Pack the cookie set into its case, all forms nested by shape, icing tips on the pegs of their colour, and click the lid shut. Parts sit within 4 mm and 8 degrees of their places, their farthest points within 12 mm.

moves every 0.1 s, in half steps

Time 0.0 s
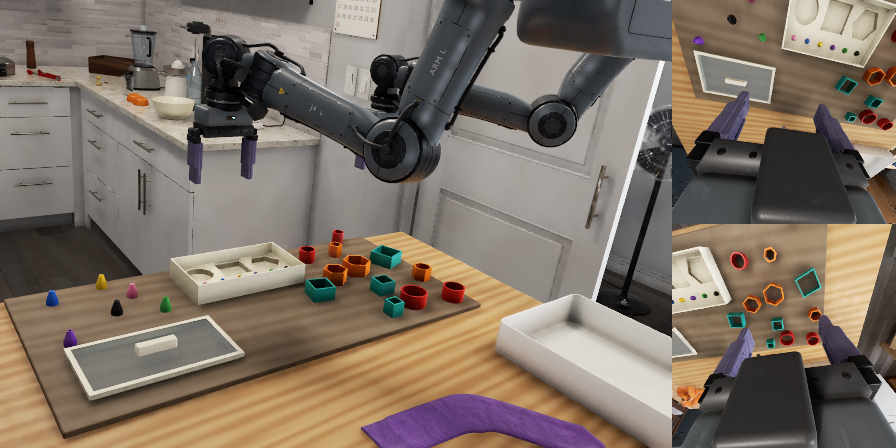C519 R533579588500600500580500560094e617538560 L455575515500600500580500560094e529543471

hold
R506498509
R516496520502500501500
R531494541503500502500
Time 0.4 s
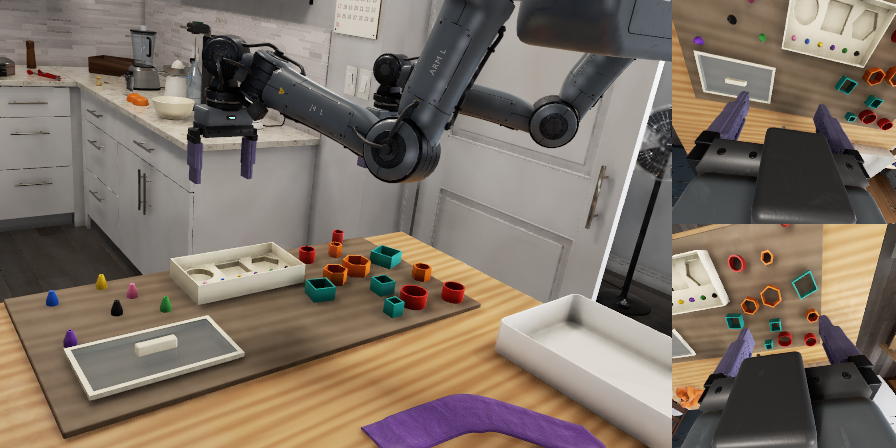C519 R535579591499600501580500560094e619539561 L455575515500600500580500560094e529543471

R550492564504500500500
R563490580504500500500
R566488586505500503500
R568486587505500503500
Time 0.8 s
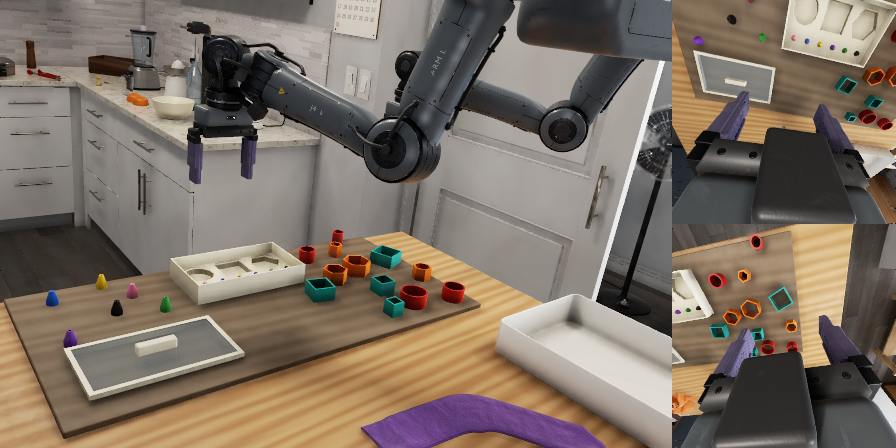C519 R549576609497600504580499560094e627541564 L455575515500600500580500560094e529543471

R568486587506500501500e534506510
R568488587506500501500e525506502
R570488588508500503500e515504498
R570488588508500503500e507502500
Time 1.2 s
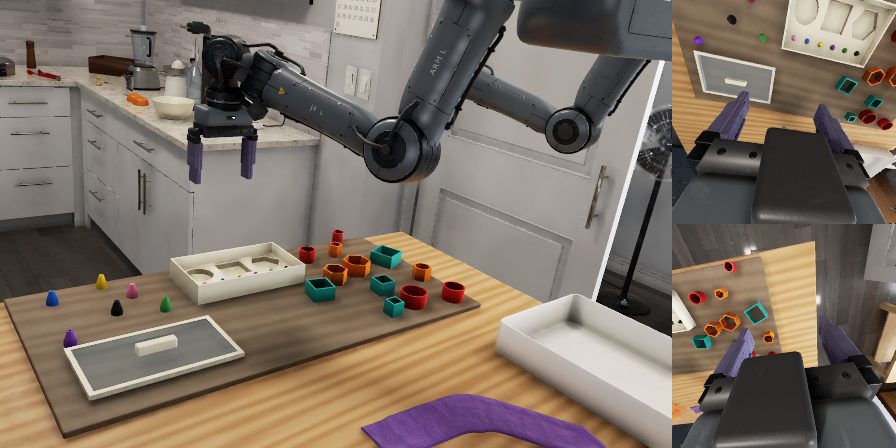C519 R565573628496599509580498560094e633542565 L455575515500600500580500560094e529543471

R567486589506500501500e500498507
R567486589506500501500e493496515
R568486587506500501500e494494520
R567488585506500501500e499492528
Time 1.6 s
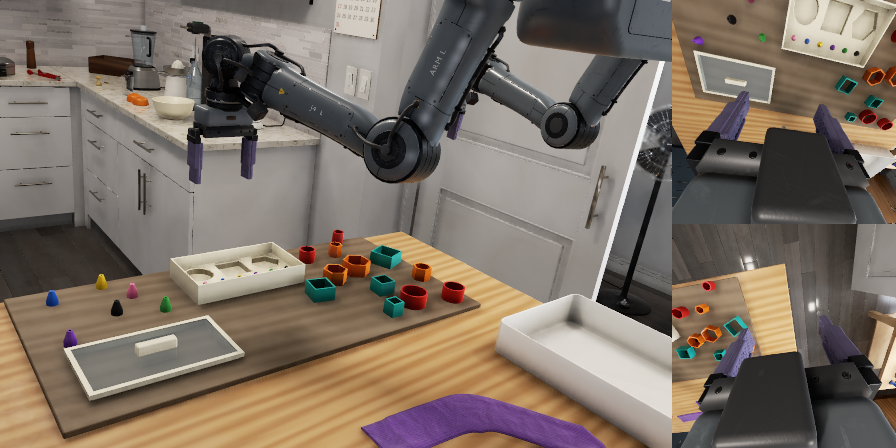C519 R580570648494599514580497560094e632541568 L455575515500600500580500560094e529543471

R568486587508500503500e507490535
R566486586e512488538
R564486583506502501500e509486541
R550490567506502501500e508488533
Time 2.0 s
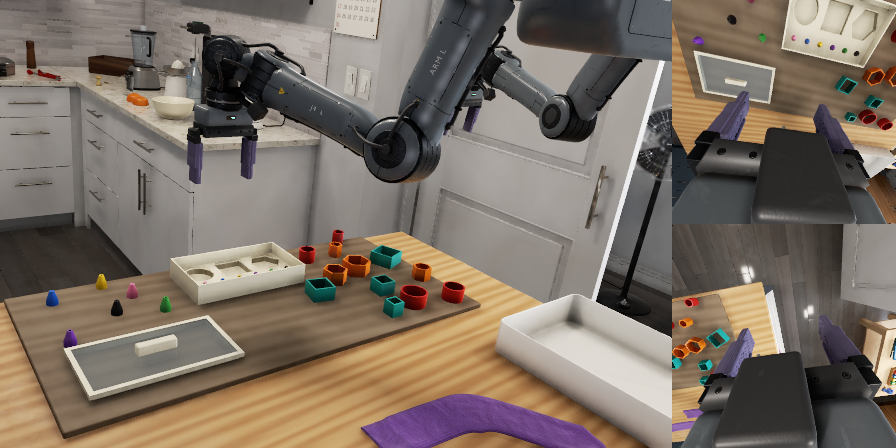C519 R594567666492598518580495560094e633538576 L455575515500600500580500560094e529543471

R536494544503500502500e507492523
R518496523
R506498509
hold
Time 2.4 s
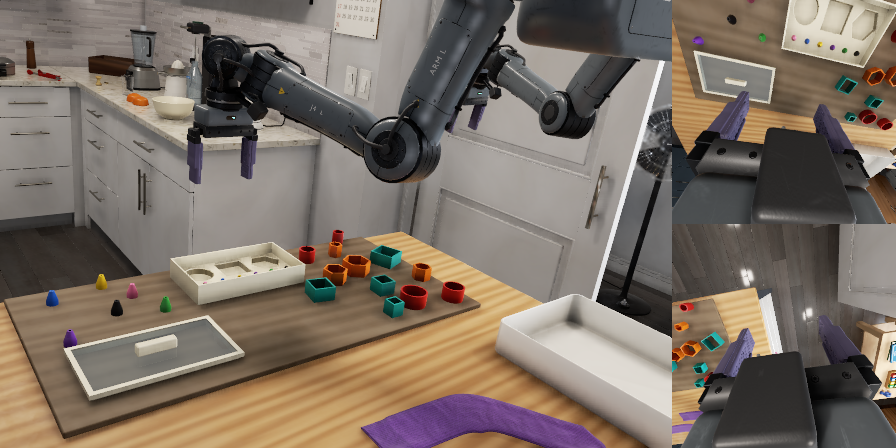C519 R598567671491598519580496560094e634537580 L455575515500600500580500560094e529543471

hold
B502500500
B511499500
B526496500
B539495500
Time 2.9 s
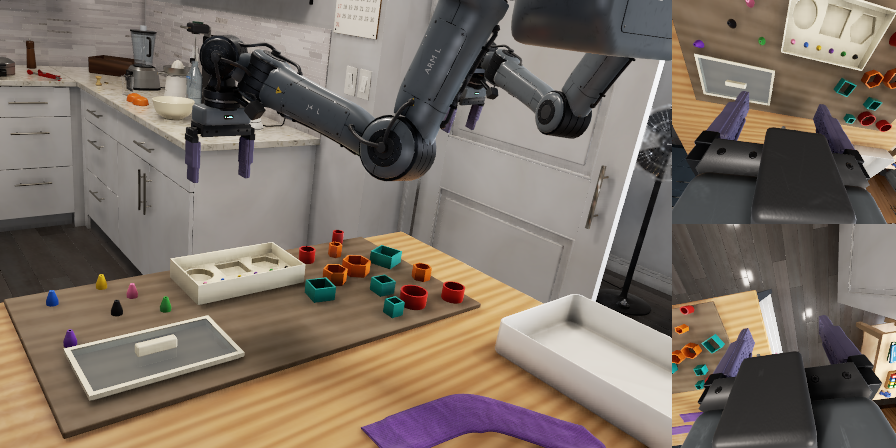C519 R596567674492598519580495560094e631537584 L452575519500600500580500560094e526543476

B542495500
B534495500
B519497500
hold
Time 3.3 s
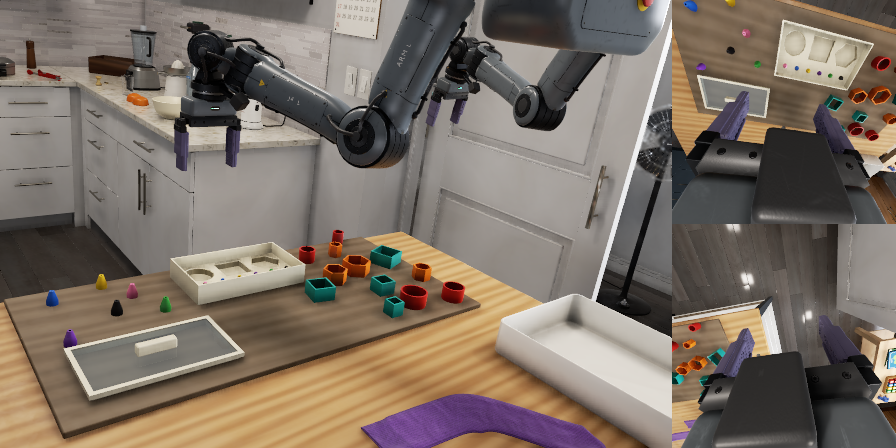C519 R588566689492598519580495560094e624537597 L445575533500600500580500560094e519543489

hold
hold
hold
hold
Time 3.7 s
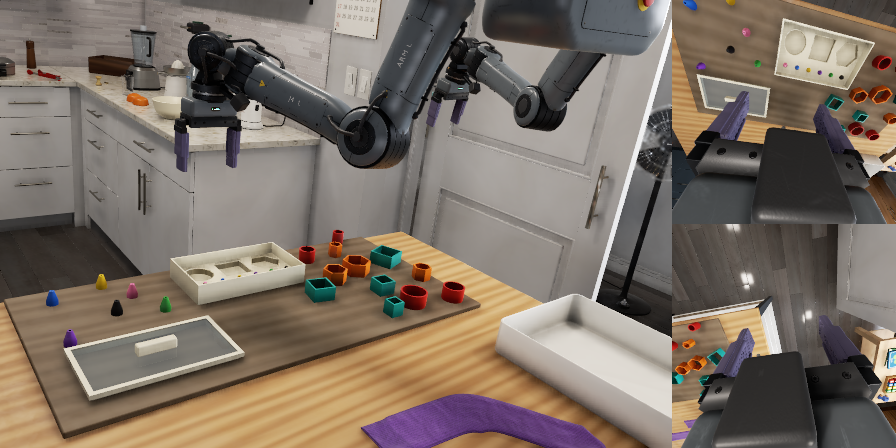C519 R588567688492598519580495560094e624537597 L445575532500600500580500560094e519543488

hold
R500504500 L500504500
R500514500e500514500 L500514500e500514500
R500526500e500528500 L500526500e498528499
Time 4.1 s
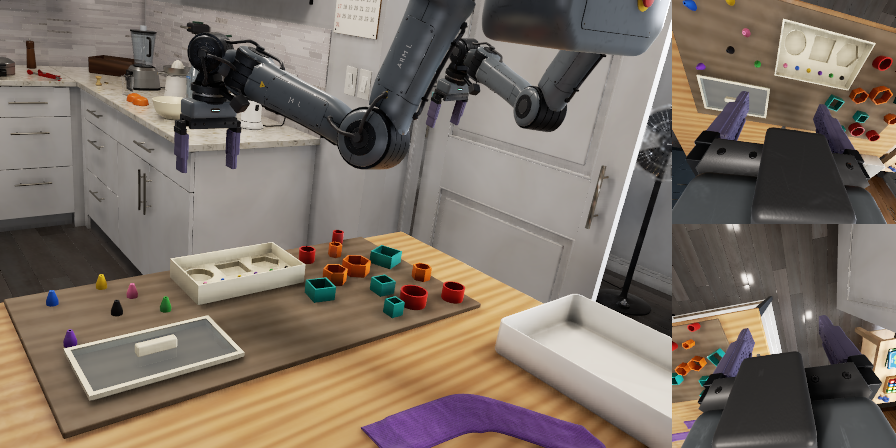C519 R588568688491598519580495560094e624538597 L445576532500600500580500560094e519544488

R501538498e500538500 L501538498e500538500
R500546500e503540499 L500546500e503540502
R500550500e503542499 L500550500e503542502
R500544500e500542500 L500544500e500542500
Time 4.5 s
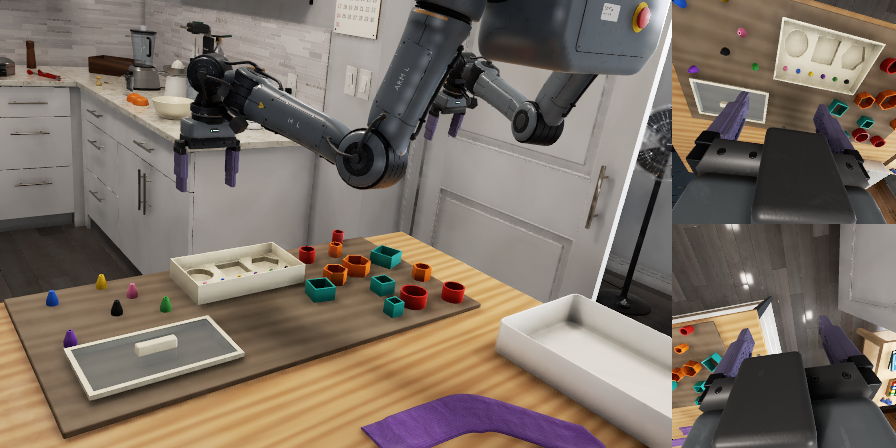C519 R588578688492598519580495560094e625547597 L445586532500600500580500560094e520553488

R500542500e500542500 L500542500e500542500
R500542500e500542500 L500542500e500542500
R500542500e500542500 L502542501e500542500
R500540500e500542500 L500540500e500542500
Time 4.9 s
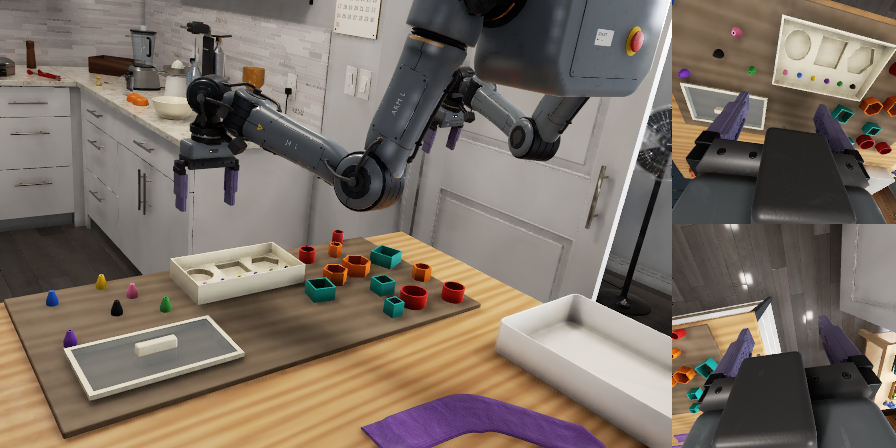C519 R588588688492598519580495560094e625556597 L445596532500600500580500560094e520562488

R500540500e500542500 L500540500e500542500
R500542500e500542500 L500542500e500542500
R500542500e500542500 L500540500e500542500
R500540500e500542500 L500540500e498542499
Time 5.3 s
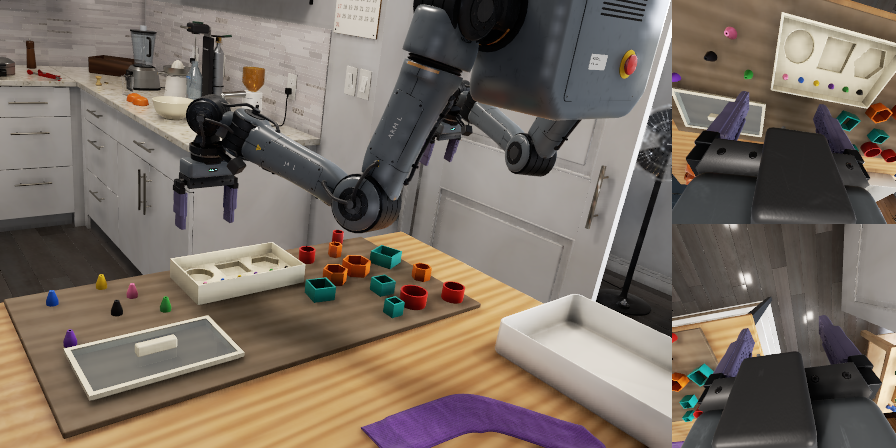C519 R588597688492598519580495560094e625566597 L445605532500600500580500560094e520572488

R500538500e499540502 L500538500e498540499
R500534500e497538501 L500534500e498540499
R500524500e496534502 L500524500e496534500
hold
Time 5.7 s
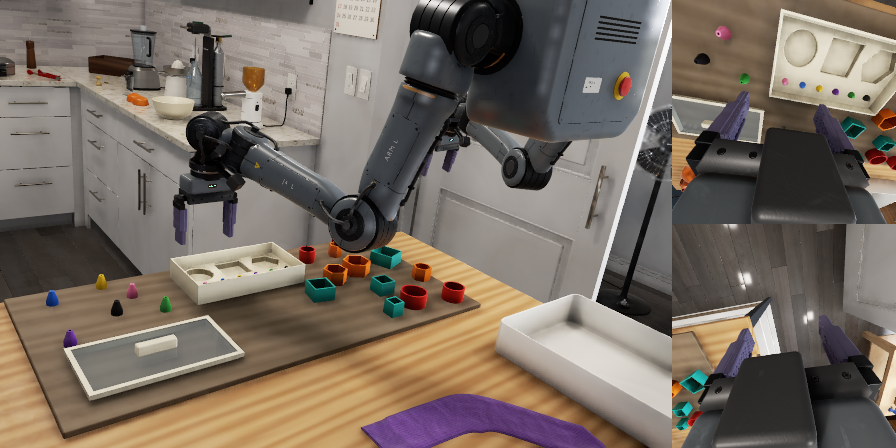C519 R588604687492598519580495560094e624574597 L445612532500600500580500560094e519580488

hold
hold
hold
hold
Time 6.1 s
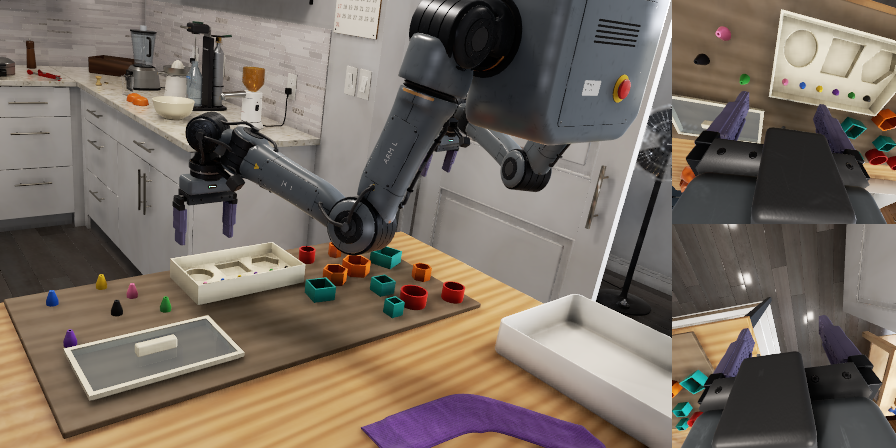C519 R588604688492598519580495560094e624575597 L445612532500600500580500560094e519580488

L510504511500506500460
L521506523500512500460
L539510539500522500460
L555512556500532500500
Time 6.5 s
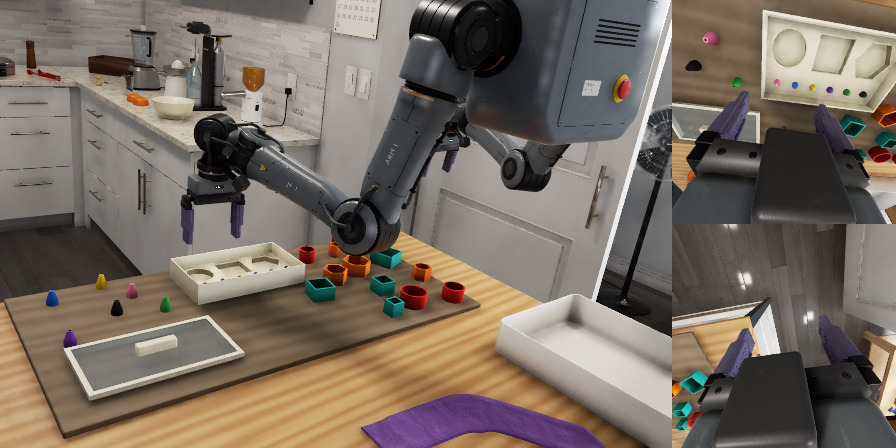C519 R588604688492598519580495560094e624575597 L450613537500600500585500552087e521581489

L566514565500536500460
L566514567500538500470
L566514567500538500500
L566514567500538500500
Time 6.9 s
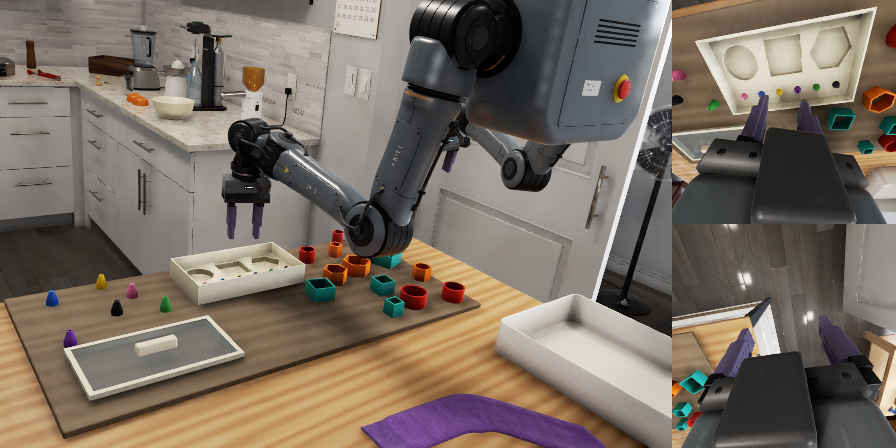C519 R588604688492598519580495560094e624575597 L464616551500600499597501526043e527582491

L568514569501538498500
L568514569501538498500
L567514570500540500500
L565514569500540500500
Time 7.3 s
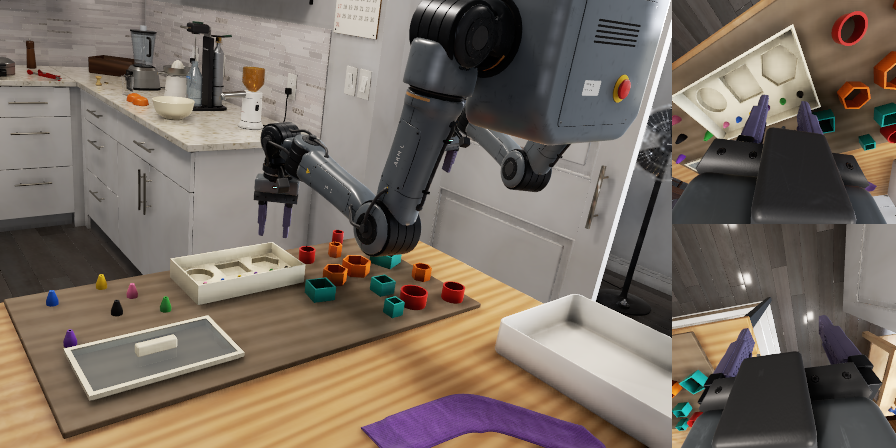C519 R588604688492598519580495560094e624575597 L479620567500600499600500496043e531583495

L566514567501538498500
L568514569501538498500
L566514567502538501500
L566514567500538500500
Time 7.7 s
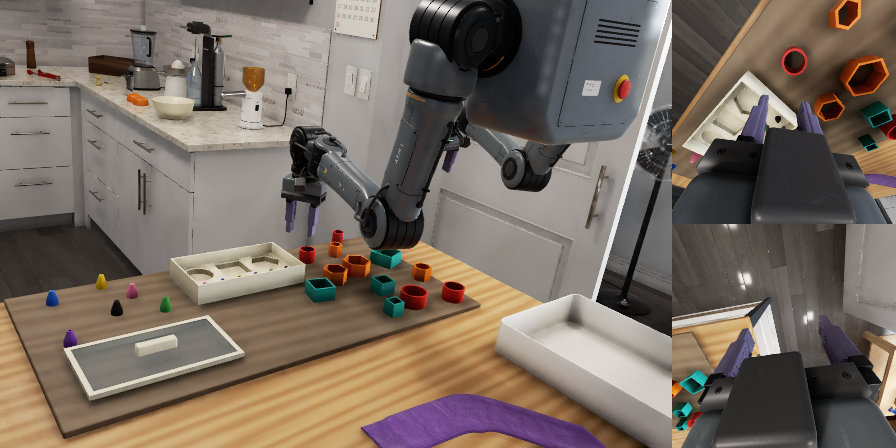C519 R588604688492598519580495560094e624575597 L494623582500600500594500467043e533582501

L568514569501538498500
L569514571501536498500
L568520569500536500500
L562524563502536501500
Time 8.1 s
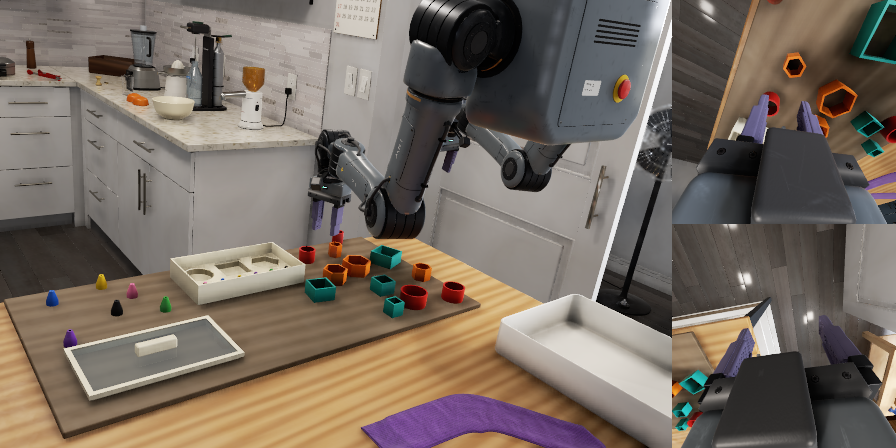C519 R588604688492598519580495560094e624575597 L510626597500600499581500441043e536581511

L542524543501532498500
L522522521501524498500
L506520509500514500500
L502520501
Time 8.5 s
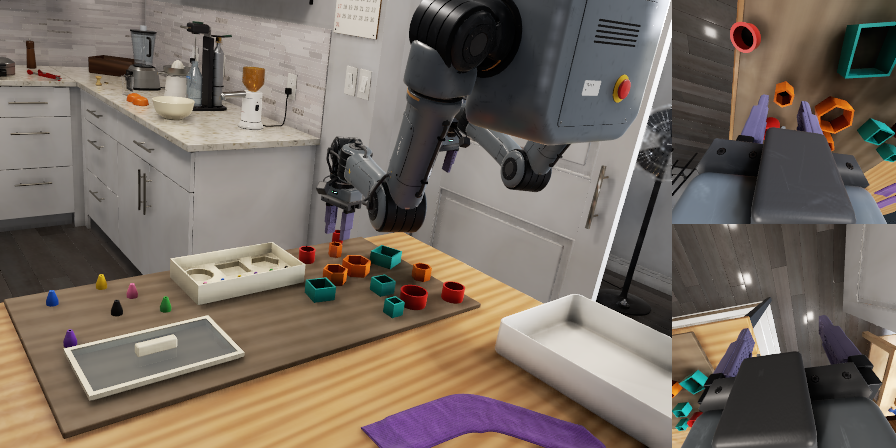C519 R588604688492598519580495560094e624575597 L516631603500600499569500427043e537579515

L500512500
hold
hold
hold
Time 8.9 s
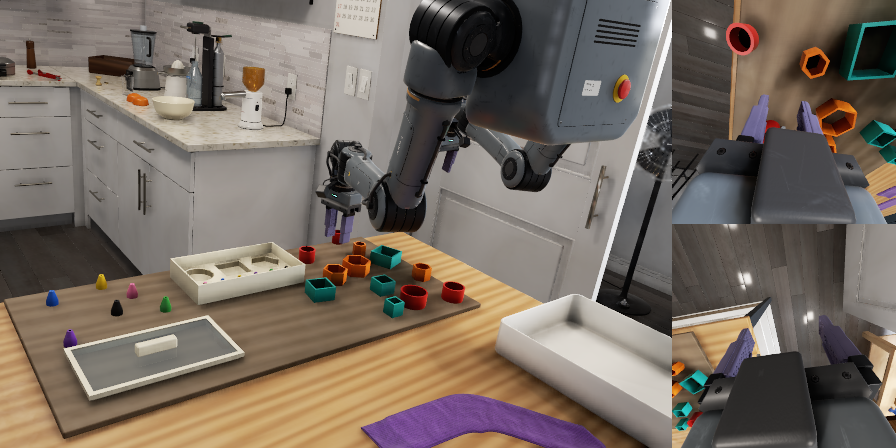C519 R588604688492598519580495560094e624575597 L516633603500600499568500427043e537579515

hold
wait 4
L500494500
L504486500
L531474510500502500500
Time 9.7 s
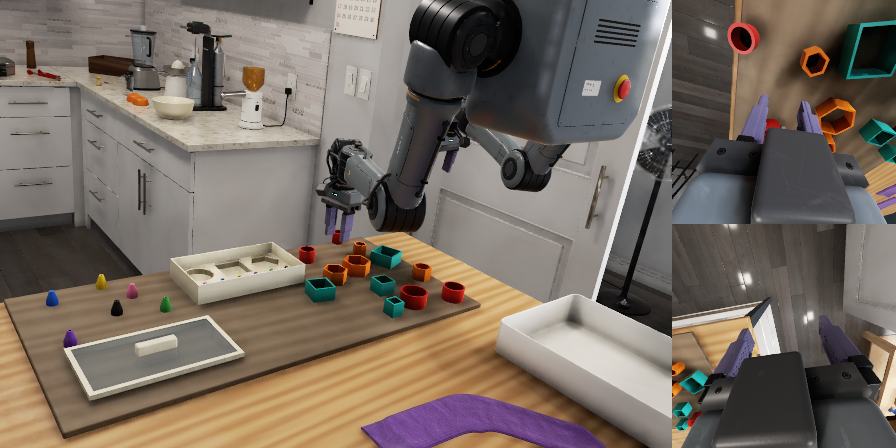C519 R588604688492598519580495560094e624575597 L516631603500600499568500427043e537579515

L561470519500504500500
L573492522500504500500
L565518520500504500500
L540526511
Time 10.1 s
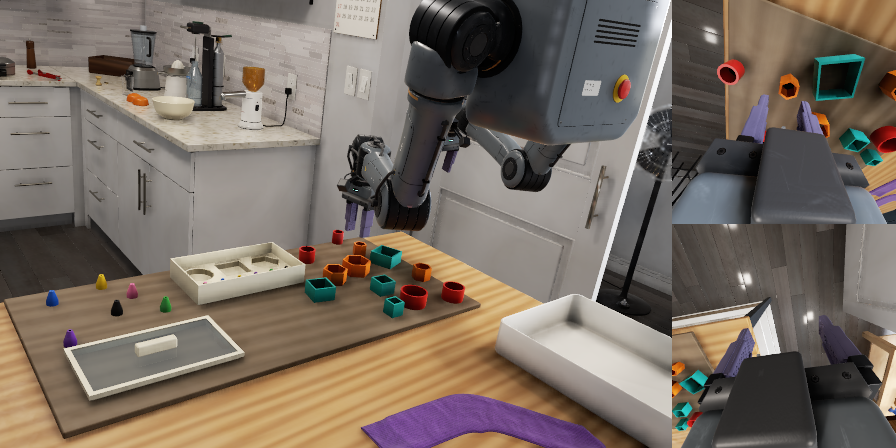C519 R588604688492598519580495560094e624575597 L530630607500600499566500425043e540579518

L512520503
L500512500
hold
hold
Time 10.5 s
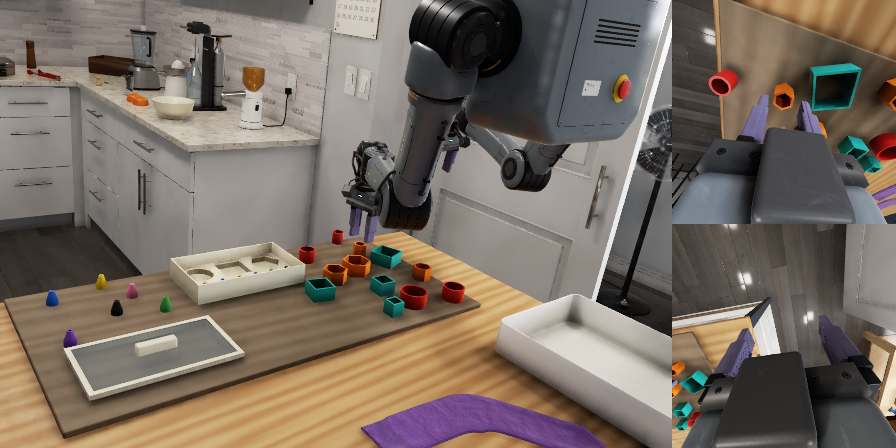C519 R588604688492598519580495560094e624575597 L532633608500600499566500425043e540579518

hold
L497520501503500499500
L497536501
L499534497
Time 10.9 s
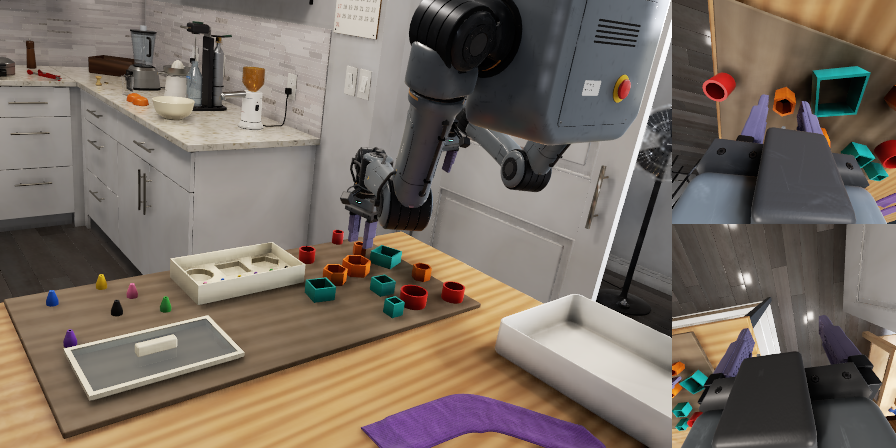C519 R588604688492598519580495560094e624575597 L532638608500600501566500425043e541579518

L500522500
L500512500
L500504500
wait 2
L500500500500502500482
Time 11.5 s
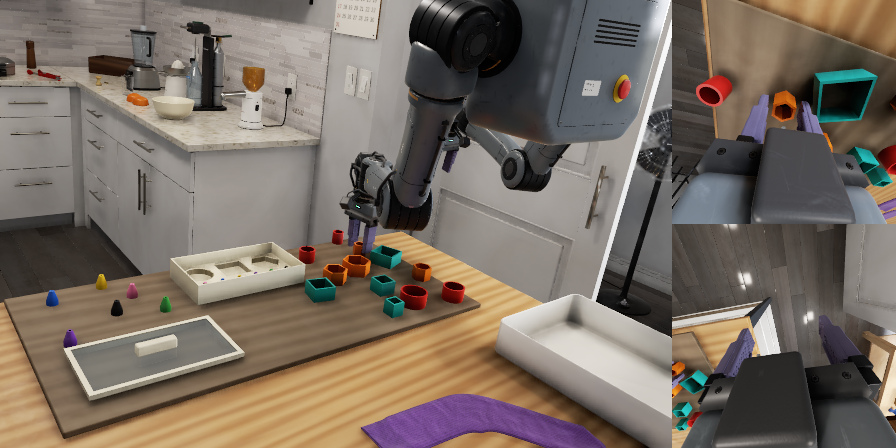C519 R588604688492598519580495560094e624575597 L532640608500600501566500425043e541579518

hold
hold
hold
hold
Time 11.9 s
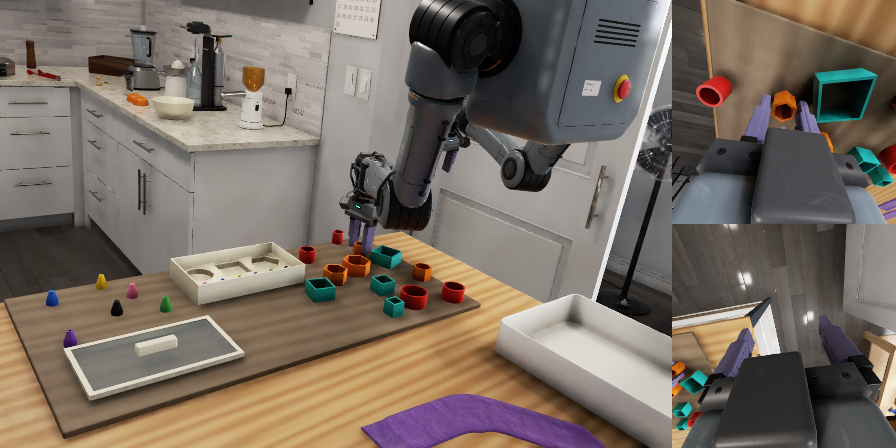C519 R588604688492598519580495560094e624575597 L532640608500600501565500424030e541579518

hold
hold
L500496500500500500495
L500488500
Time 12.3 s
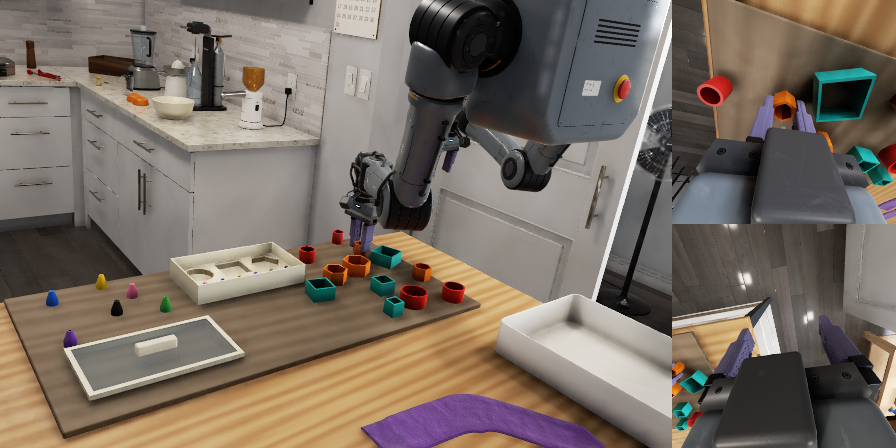C519 R588604688492598519580495560094e624575597 L532639608500600501565500424029e541579518

L500464500
L497440498
L478428486
L456432472498502499500
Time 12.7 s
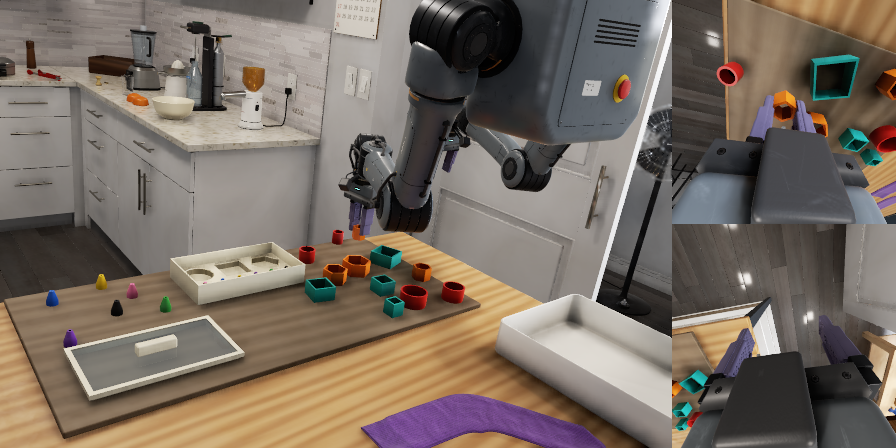C519 R588604688492598519580495560094e624575597 L528626606500600501565501424029e540579516

L434456459498504499500
L420480450499504502500e482510468
L416494445499504502500e480510464
L414500446
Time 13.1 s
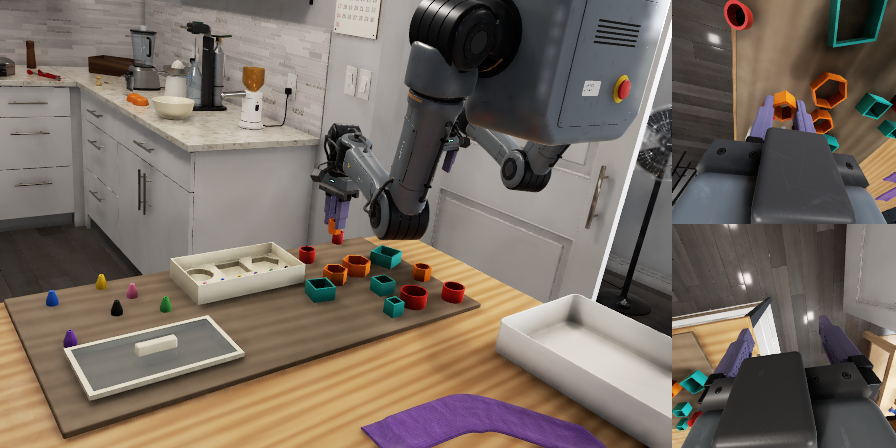C519 R588604687492598519580495560094e624575597 L511622595500600500563500422029e538581510

L414502446500504500500
L415500447
L414500446499502502500
L414500446499502502500
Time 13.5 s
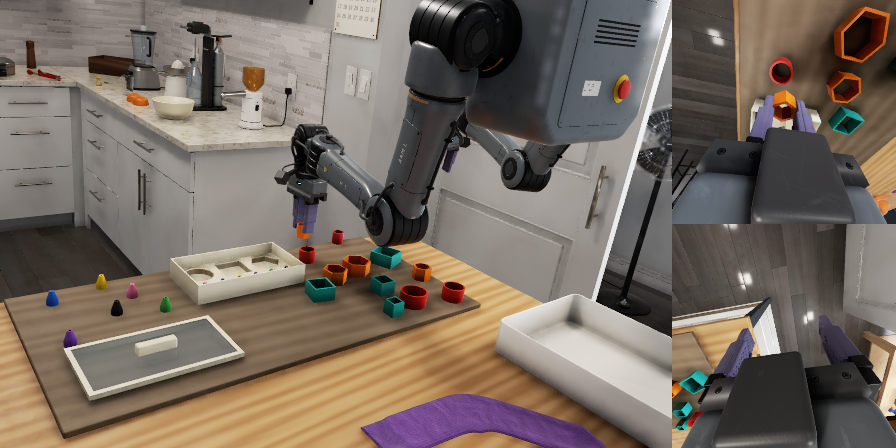C519 R588604688492598519580495560094e624575597 L491622583500600500561500421029e536582505

L414502446500504500500
L419506449
L434514459499502502500
L454522471499502502500
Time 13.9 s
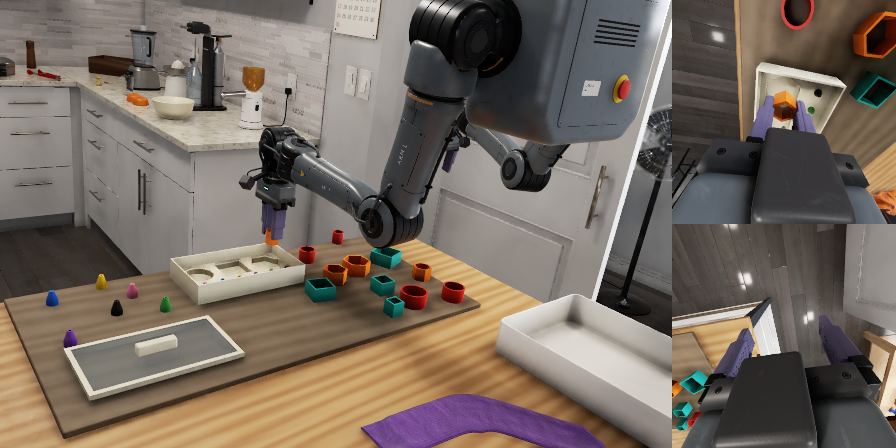C519 R588604688491598519580495560094e624575597 L475624573500600500559500420029e533582504

L477522483499502502500
L493518496
L500514500
L500510500
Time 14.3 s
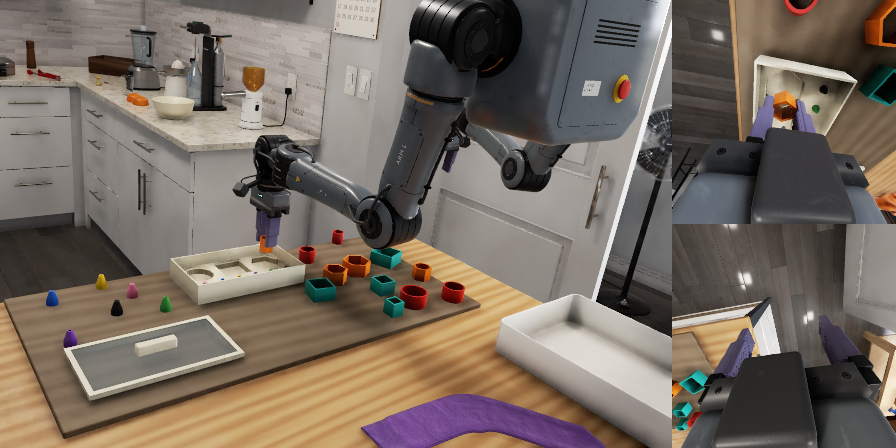C519 R588604688492598519580495560094e624575597 L473628572499600500559500419029e532582503

L500506500
hold
hold
L502504501
L502510501
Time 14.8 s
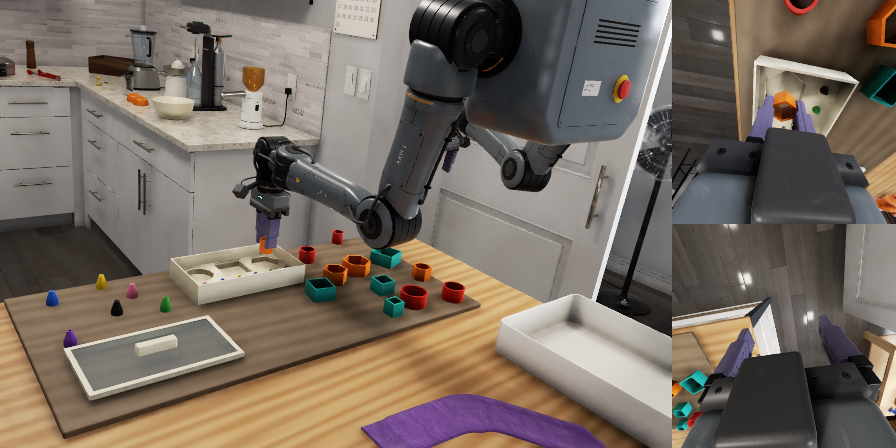C519 R588604688492598519580495560094e624575597 L474629572499600500559500419029e532582503

L500520500
L500526500
L500530500
L500530500
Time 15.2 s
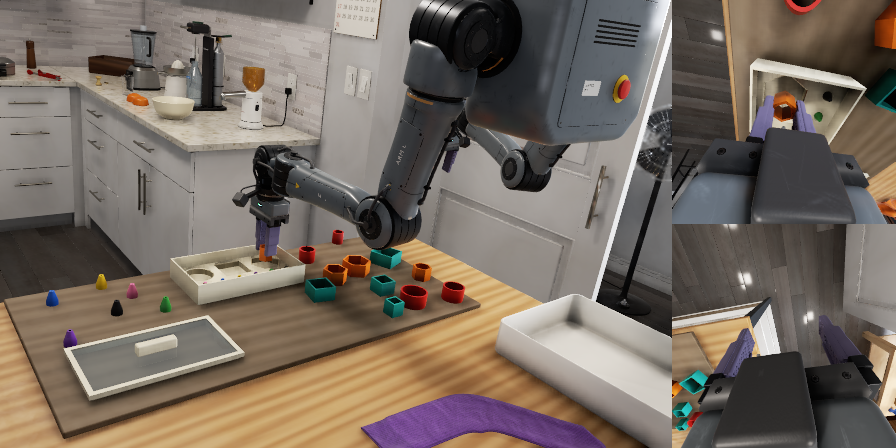C519 R588604688492598519580495560094e624575597 L474634572500600500559500419029e532582502

L500526500
L500520500
hold
L500502500
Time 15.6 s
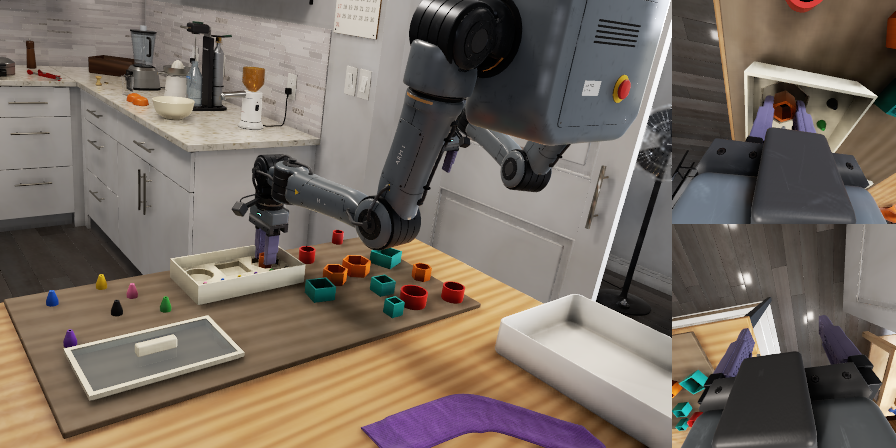C519 R588604688492598519580495560094e624575597 L474638572500600500559500419029e532582502

hold
hold
L500500500500500500524
hold
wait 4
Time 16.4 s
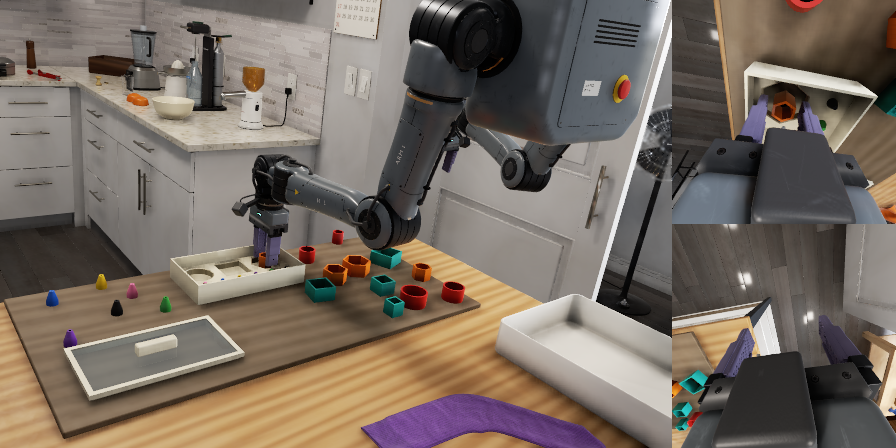C519 R588604688492598519580495560094e624575597 L474638572499600500559500419052e532582502

hold
hold
L500498500
L500496500
L500482500
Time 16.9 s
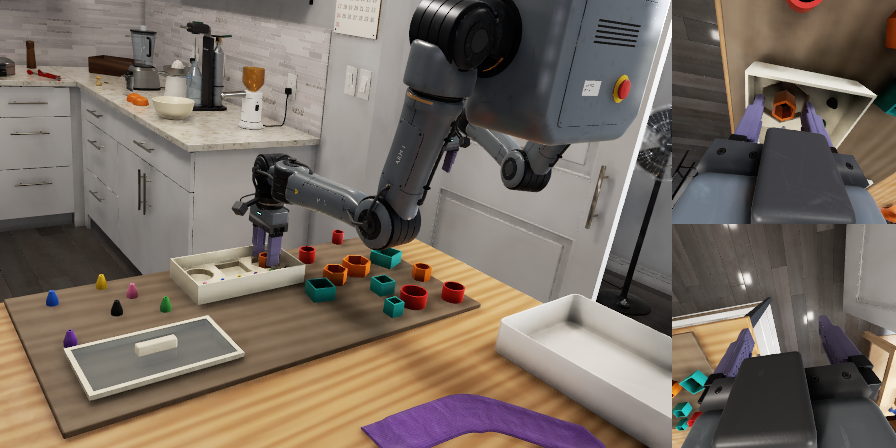C519 R588604688492598519580495560094e624575597 L474638572499600500559500419053e532582502

L500462500
L520452503
L555454506500498500500
L585468508
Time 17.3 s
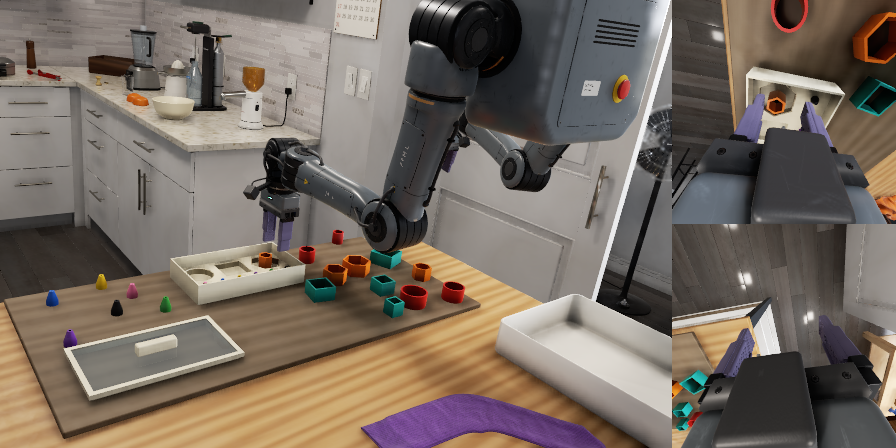C519 R588604688492598519580495560094e624575597 L482628573499600500560501420053e535583501

L596486508498498499500
L601496509
L602500510501498498500
L602502510501496498500e517502468
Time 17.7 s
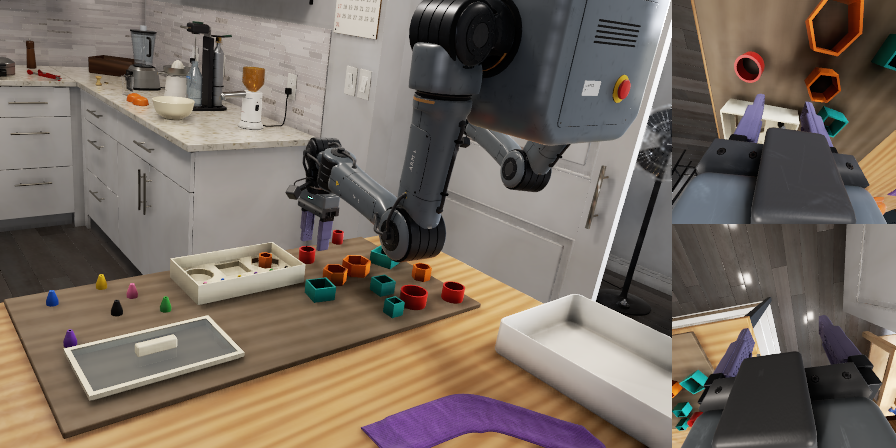C519 R588604688492598519580495560094e624575597 L504627575500600500561500421053e542584494

L601502512
L600500510500498500500
L602500510
L602500510501498498500
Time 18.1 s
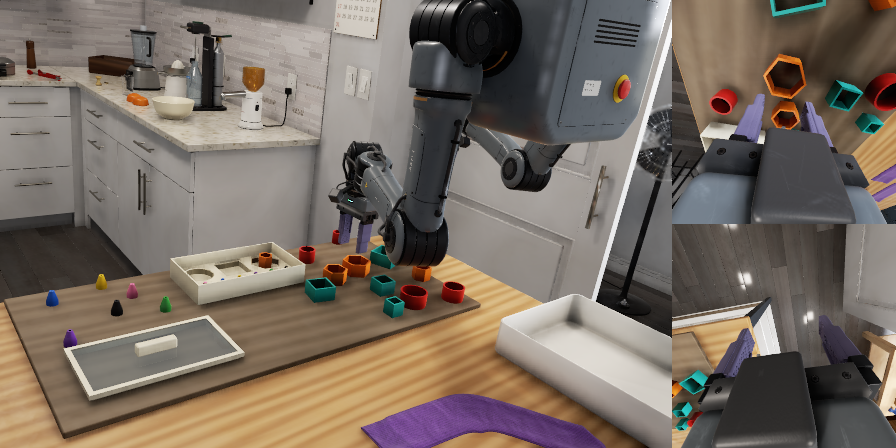C519 R588604688492598519580495560094e624575597 L527627577499600500562501422053e543584488

L601500512
L601500512498498499500
L602500510498498499500
L602502510501498498500
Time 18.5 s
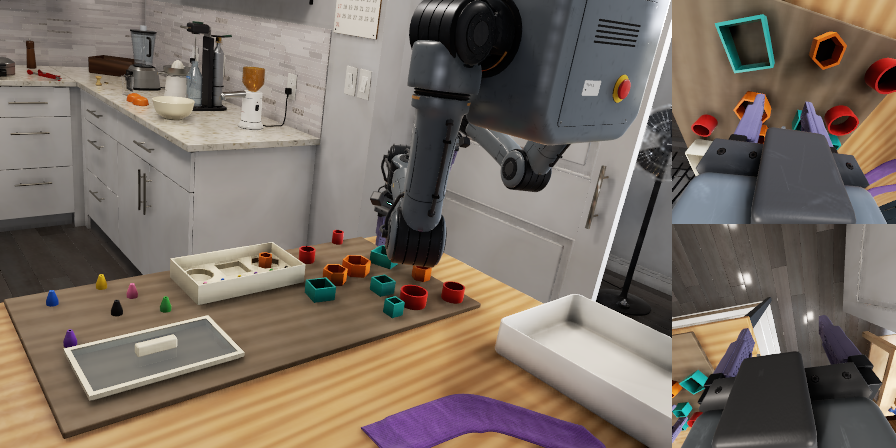C519 R588604688492598519580495560094e624575597 L550627579499600500564500423053e543584489

L602504510501498498500
L591508510500498500500
L568518507500498500500
L542524505
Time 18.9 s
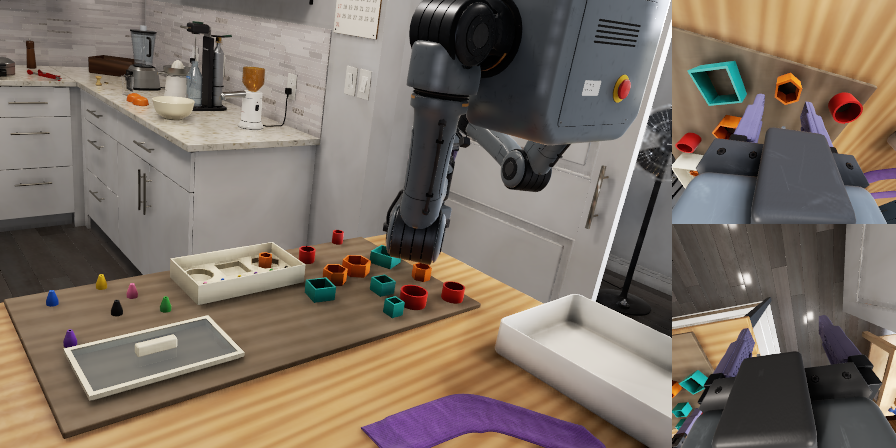C519 R588604688492598519580495560094e624575597 L567630580499600500565500424053e544584493

L518522502
L502516501
hold
hold
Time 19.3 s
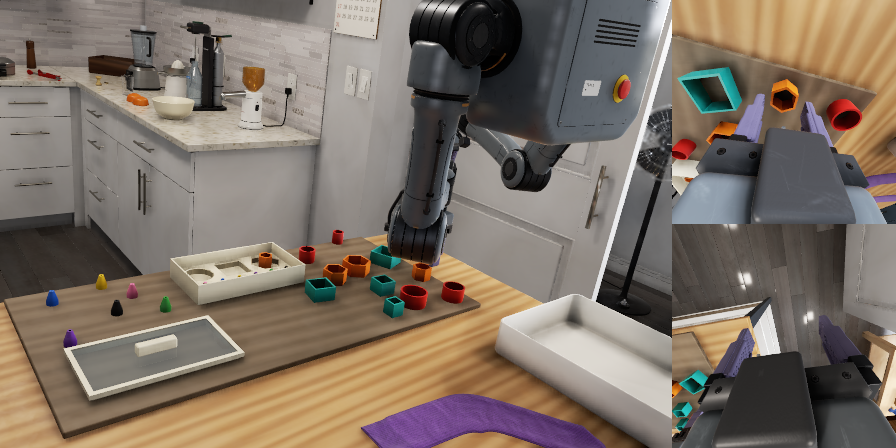C519 R588604688492598519580495560094e624575597 L568633581500600500565500424053e544584494

hold
L500520500501498498500
L498536499
L498534499
